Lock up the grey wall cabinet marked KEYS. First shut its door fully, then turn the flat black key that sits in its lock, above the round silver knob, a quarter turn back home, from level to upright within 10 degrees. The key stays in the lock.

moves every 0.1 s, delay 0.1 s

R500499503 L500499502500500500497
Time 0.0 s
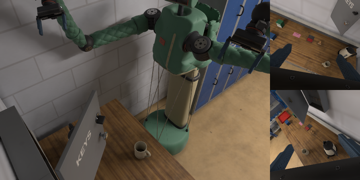C546 R396640491517558420402517492110e411720588 L586631413449565444425498566110e705680464

L494503500501499503500
L485509496504498507493
L476514491506498510500
L470518486507497512496
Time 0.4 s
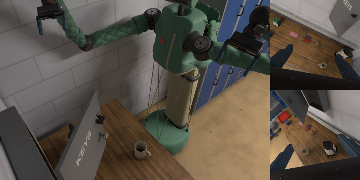C546 R396640491517558420402518492110e411720588 L581635411446564445424490564103e704682462

L465520485508497514500
R501498502 L461520484508497516495
L458518484508497517500
L458517484509497516495
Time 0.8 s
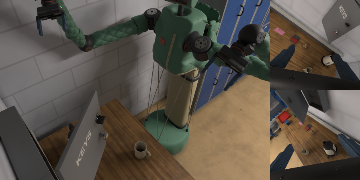C546 R396641490517558420402518492110e411720588 L567643404436558450425469559094e699688455

L457516483509498516500
L456515482509498516495
L455514481509497516500
L453513481509497517495
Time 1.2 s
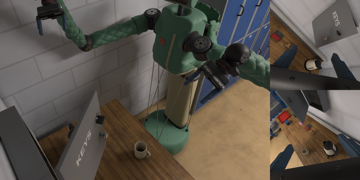C546 R396640491517558420402518492110e411720588 L545652395424547455435441548084e690695446

L453511482508498517500
R501498503 L451511482509499516495
L452508483509499516500
L449508484509499516495
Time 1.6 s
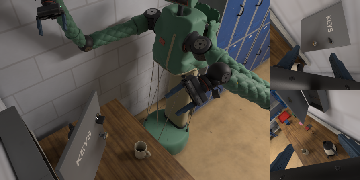C546 R396640490517558420402518492110e411719588 L523658386415534460451420536074e675707434

L450506485509498516500e445537476
L450505487509499515495
L449504489509499515500
L449503490510499515495
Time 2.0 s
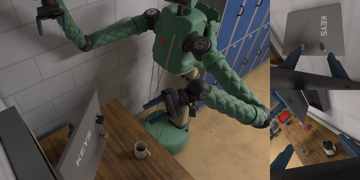C546 R396640490517558420402518492110e411719588 L500661378410520462471407522064e653722424

L448502493510499514500
L448501496509499514496
L450499500509500513500
L454498504508500511500
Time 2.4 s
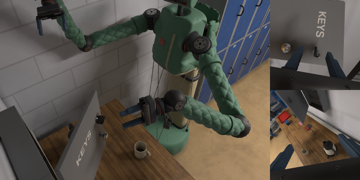C546 R396640490517558420402518492110e411719588 L477663375407506464491401507055e628735420

L461497508505500508500
L468497510
L472497509500498501500
L473498508500497500500
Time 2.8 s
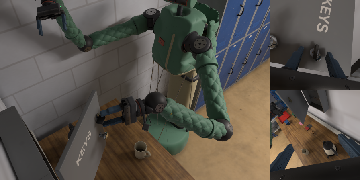C546 R396640491517558420402518492110e411719588 L460663377407500464500400500055e609742419

L470498507500496500500
L464498506500495500500
L459498504500494500500
L458498502500493500500
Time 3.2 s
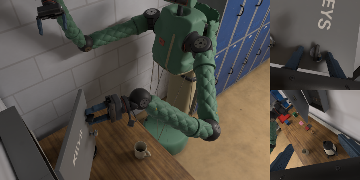C546 R396640491517558420402517492110e411719588 L445663379409500458500400500055e593743420

L458499499500493500500
L460497496499493500500
L461497493499493500500
L462497490500493500500
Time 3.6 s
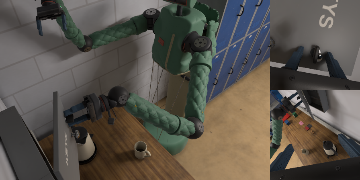C546 R396640490517558420402518492110e411719588 L426663377414500449500400500055e572743424

L467498488500493500500
L472498488500494500500
L476498489500495501500
L481498490500496501500
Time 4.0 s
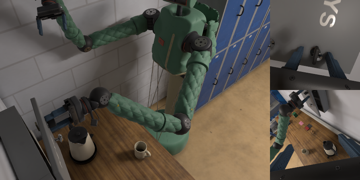C546 R396640491517558420402518492110e411719588 L413663372419501442499400500055e555739428

L489498494
L497497499
hold
hold
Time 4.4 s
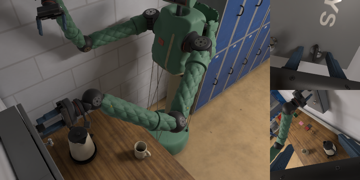C546 R396640491517558420402518492110e411719588 L407663369421500439500400500055e549737430

hold
hold
hold
L500496504
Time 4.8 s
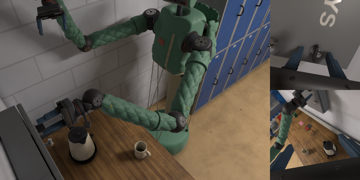C546 R396640491517558420402517492110e411719588 L407663369421500439500400500055e549738431

hold
hold
hold
L500498499500500500470
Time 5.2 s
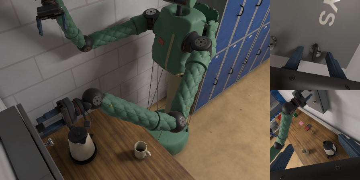C546 R396640491517558420402518492110e411719588 L407663369421500439500400500055e549737431

L498498496499500499460
L498498498499500499460
L500498501500500500470
hold
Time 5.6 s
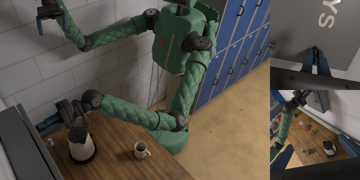C546 R396640490517558420402518492110e411719588 L407662367421500439499400500011e549736430

hold
hold
L500496503498500499500
L500496503490500493500e496492500
L500496503481500485500e503483495
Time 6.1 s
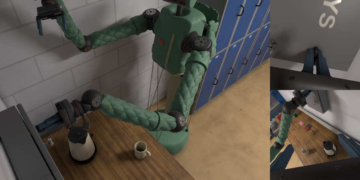C546 R396640490517558420402518492110e411719588 L406663367421500439499400500008e549736430

L501496503471500477500e511476491
L501497503463500471500
L501497503460500468500
L500497503459500468500
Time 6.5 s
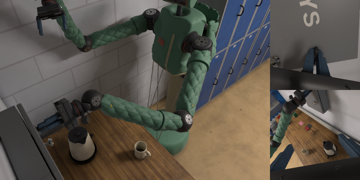C546 R396640490517558420402518492110e411719588 L407663367421500439474409534008e557727425

L500498503460499468500
L500498502463499471500
L500498502469499475500
L501498502476499481500
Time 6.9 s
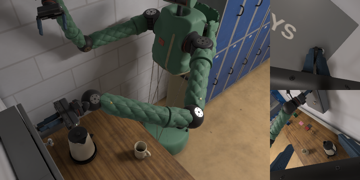C546 R396640491517558420402518492110e411719588 L406662367420499439444464575008e566712421

L501499502487499489500
hold
hold
hold
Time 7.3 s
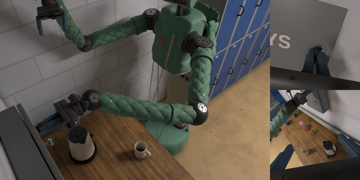C546 R396640491517558420402518492110e411719588 L406662368420499440440500580008e569706420

R501498503 L502499501500499499522
hold
hold
L501498502
L501497504500500500515
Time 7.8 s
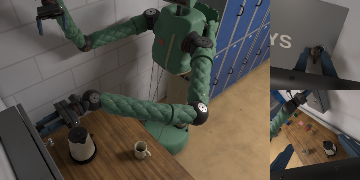C546 R396640491517558420402518492110e411719588 L407663367421500439439500579030e569706420

L508497511
L518498518500500500515
L529498524
R502498502 L537497529500500500515
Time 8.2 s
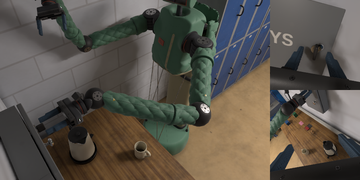C546 R396640491517558420402518492110e411719588 L410663371421500439439500579060e573706419

L540497532
L537497531
L528498525
R498499503 L519499518
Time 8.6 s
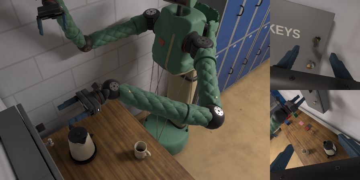C546 R397640491517558420402517492110e411719588 L427662383421500439439500579075e589709416

L508500510
L502499504
hold
hold
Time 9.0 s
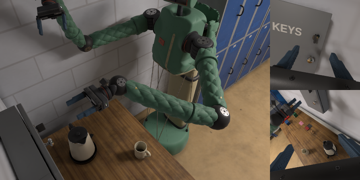C546 R396640491517558420402518492110e411719588 L432663387421500439439500579075e593709415

hold
hold
R501498503 L501497503
L501497504
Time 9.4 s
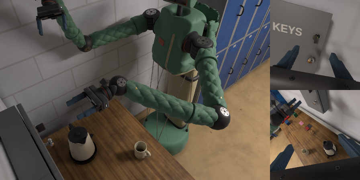C546 R396640490517558420402518492110e411719588 L433662387421500439439500579075e594709415

hold
R500499502
hold
hold
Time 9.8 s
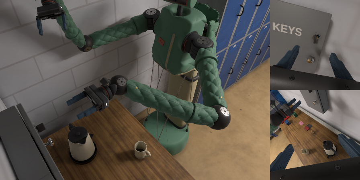C546 R396640491517558420402518492110e411719588 L433662387421500439439500579075e594709415

hold
hold
hold
hold
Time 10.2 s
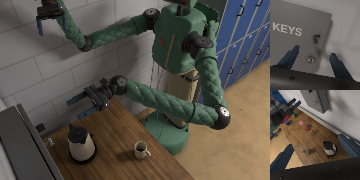C546 R396640490517558420402518492110e411719588 L433662387421500439439500579075e594709415

hold
hold
hold
hold
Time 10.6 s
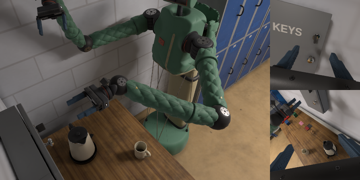C546 R396640491517558420402518492110e411719588 L433662387421500439439500579075e594709415

done
